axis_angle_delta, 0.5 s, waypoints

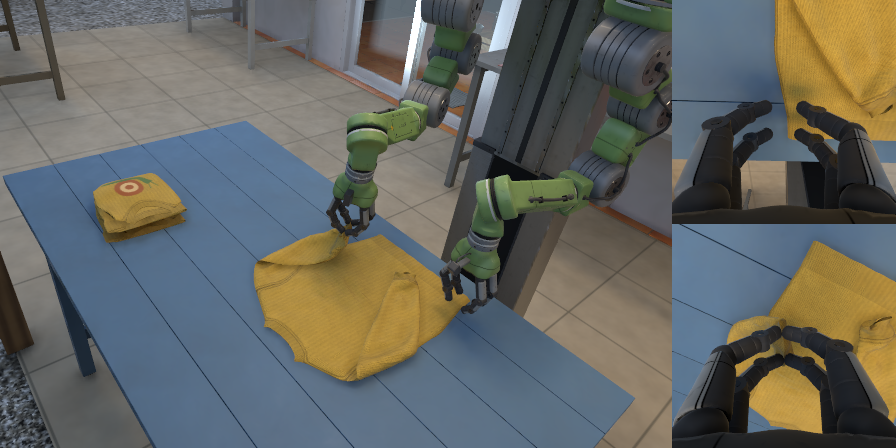R 385 -123 100, -7 -13 -99, -43 90 -9, 0, tips 18 -9 144, 18 6 143, -18 7 143, -18 -8 143. L 301 159 52, 0 0 -100, 0 -100 0, 26, tips 19 21 146, 18 -21 146, -18 -21 146, -18 21 147. Base. Camera 1064 535 775, -57 -58 -58, -76 64 10

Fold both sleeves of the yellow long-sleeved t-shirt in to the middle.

right position: -2.1 3.1 -1.3; rotation: -0.07 -0.34 0.94 12.2; thumb: 0.0 2.4 -1.4; index: 0.0 -3.2 -2.1; middle: 0.0 -3.3 -2.1; ring: 0.0 3.3 -2.2
left position: 0.1 0.0 0.0; gripper: 2.6; thumb: 0.0 0.0 0.0; index: 0.0 0.0 0.0; middle: 0.0 0.1 0.0; ring: 0.0 0.0 -0.1
base: 0.0 0.0 0.0
